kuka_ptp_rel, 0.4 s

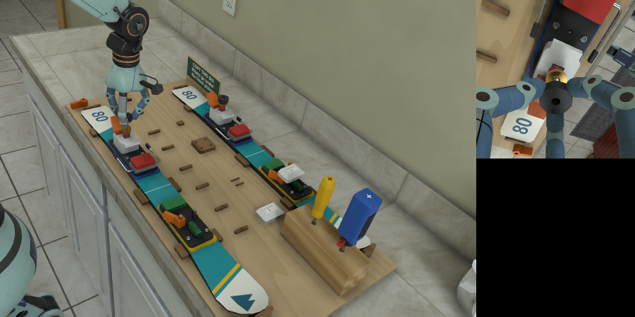R joints -12 2 120 0 51 -163, 355 80 131, -1 3 -100, -100 10 1, 24, tips 0 -19 146, 17 10 146, -19 10 146. Torso joints 279. Base. Camera -25 -763 750, 53 58 -62, 80 -59 13

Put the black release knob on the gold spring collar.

PTP_REL {A1 0.03, A2 1.06, A3 0.80, A4 0.01, A5 -1.85, A6 -0.04}
GRIP(9.3)
